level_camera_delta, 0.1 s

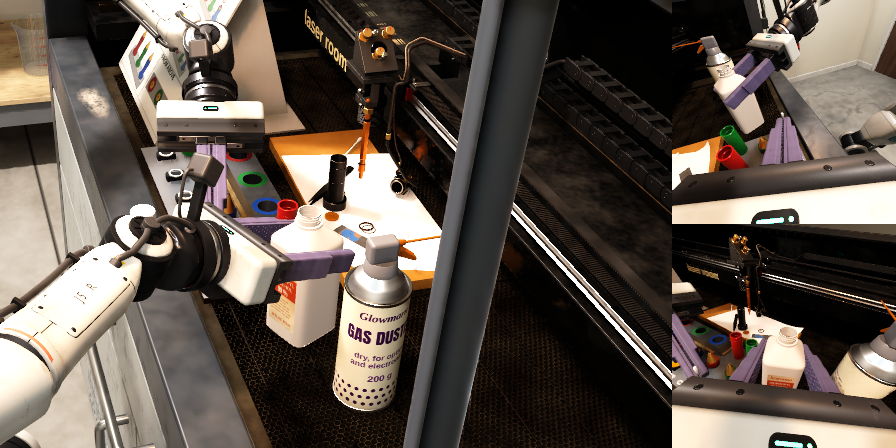R 34 620 855, 66 37 65, 70 0 -71, 60. L -89 652 919, 12 45 -89, -99 0 -13, 1. Base. Camera 726, 5 57 82, 100 -8 0

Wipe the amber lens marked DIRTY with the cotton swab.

R500500500500500500488 L514501502500500500499
